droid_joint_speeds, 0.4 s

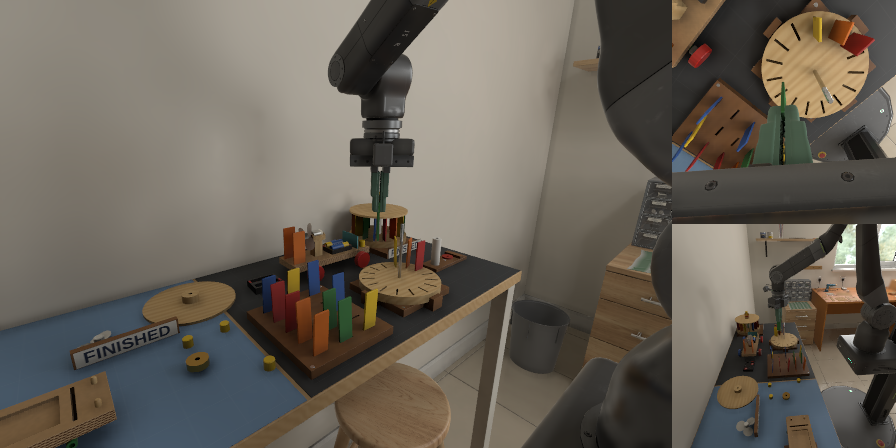R joints 5 32 89 0 59 35, 522 -109 977, 0 0 -100, -65 -76 0, 2. Torso joints 458. Base. Camera 93 339 1117, 75 -60 -28, -63 -78 0

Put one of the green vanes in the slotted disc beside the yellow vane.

[0.21, 0.35, -0.18, -0.01, -0.15, -1.10, 1.00, 0.000, 0.000, 0.000, 0.000]
